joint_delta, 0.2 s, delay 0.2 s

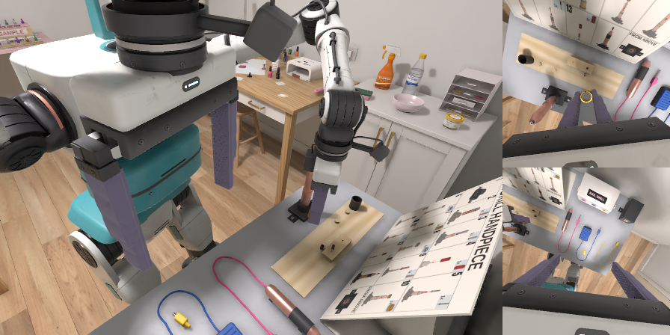R joints 147 40 -117 99 -47 98 -129, 388 -208 356, 0 0 -100, 0 -100 0, 128. L joints 114 25 -117 97 110 -72 78, 465 104 120, 1 -1 -100, 26 -97 1, 28. Torso joints 329. Base. Camera 556 -362 588, -39 69 -61, 85 52 4

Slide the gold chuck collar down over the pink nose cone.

L594642492588531430504472
